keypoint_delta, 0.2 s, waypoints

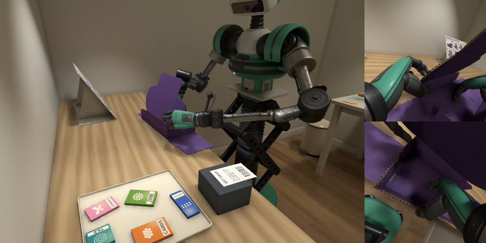R -13 439 1058, 29 94 17, -82 33 -46, 78, tips 19 12 125, 21 105 125, 4 105 125, -12 107 121, -28 103 103. L -49 373 891, -48 50 72, 87 34 35, 38, tips 15 -19 124, 23 -72 125, 6 -72 125, -10 -40 66, -22 -39 60. Base. Camera 475, 0 39 92, 100 -1 0

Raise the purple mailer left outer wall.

R498509500508493505503501501t500501500i500502499m501505500r500500500l500501499 L499501500496498498504501501t500502500i500506500m500508500r500500500l501500500 B500500500
